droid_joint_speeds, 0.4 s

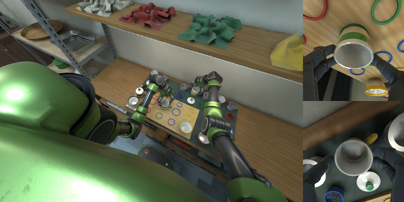R joints -11 44 50 32 -68 111, 766 -47 911, 17 -5 -98, -33 -94 0, 70, tips 0 -44 145, 12 43 147, -12 43 147. L joints 0 10 107 41 -99 147, 494 130 924, -25 -17 -95, 61 -79 -1, 58, tips 0 38 145, 12 -38 147, -12 -35 146. Torso joints 640. Base. Camera 94 33 1630, 45 25 -86, 49 -87 0

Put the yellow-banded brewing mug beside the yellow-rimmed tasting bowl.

[0.00, 0.00, 0.00, 0.00, 0.00, 0.00, 0.63, 0.000, 0.011, 0.000, 0.000, -0.011, 0.000, 0.000, 0.000, 0.000, 0.00, 0.00, 0.00, 0.00, 0.00, 0.00, 0.47, 0.000, 0.028, 0.002, 0.000, -0.026, 0.003, 0.000, -0.021, 0.003, 0.000, 0.000, 0.000, 0.000]
